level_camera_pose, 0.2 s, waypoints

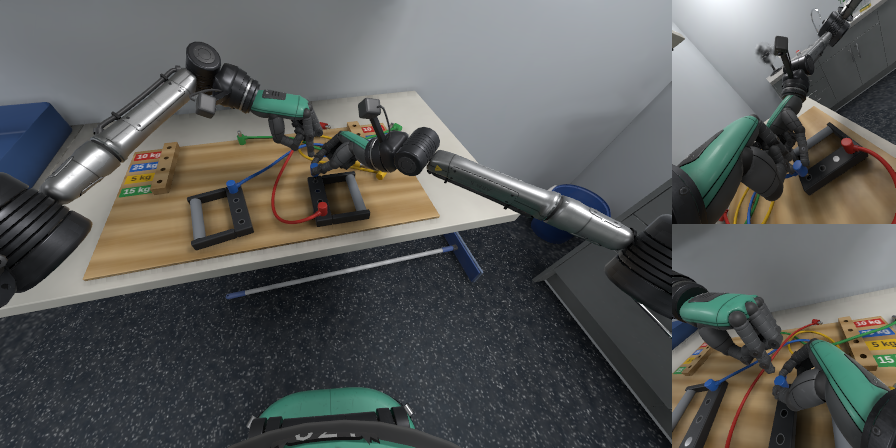R -38 361 440, -79 61 -6, -7 0 100, 5, tips 16 34 125, 16 62 125, 6 45 63, -10 43 56, -22 41 51. L -51 325 442, 36 93 -7, -93 35 -9, 0, tips 21 -44 81, 17 -48 124, 6 -44 74, -10 -40 67, -23 -39 60. Base. Camera 436, 1 79 61, 100 -1 0
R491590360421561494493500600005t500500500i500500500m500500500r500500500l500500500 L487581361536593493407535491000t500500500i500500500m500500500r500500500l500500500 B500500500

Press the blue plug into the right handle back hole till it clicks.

R491592360421561494493501600000t501512497i501489497l501499500 L487586361536593493407535491000r500501500
